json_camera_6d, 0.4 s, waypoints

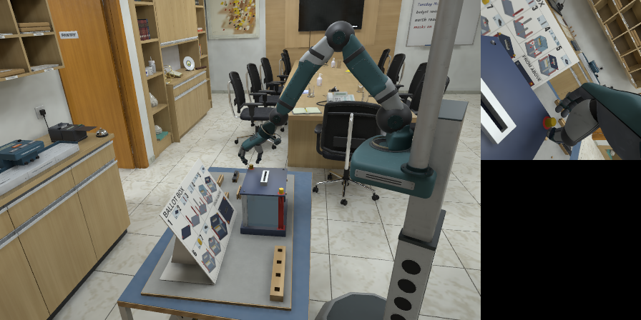R 49 6 1375, 5 80 60, -100 2 6, 33, tips 15 22 124, 21 71 126, 4 71 125. Base. Camera 807, -4 -91 -41
{"arm": {"position": [0.049, 0.006, 1.375], "rotation": [-0.031, 0.599, -0.800, -0.998, 0.024, 0.056], "gripper": 0.033, "thumb": [0.015, 0.022, 0.124], "index": [0.021, 0.071, 0.126], "middle": [0.004, 0.071, 0.125]}, "base": [0.000, 0.000, 0.000]}

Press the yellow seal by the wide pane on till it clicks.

{"arm": {"position": [0.047, 0.005, 1.374], "rotation": [0.066, 0.654, -0.753, -0.997, 0.064, -0.031], "gripper": 0.034, "thumb": [0.015, 0.022, 0.124], "index": [0.021, 0.071, 0.126], "middle": [0.004, 0.071, 0.125]}, "base": [0.000, 0.000, 0.000]}
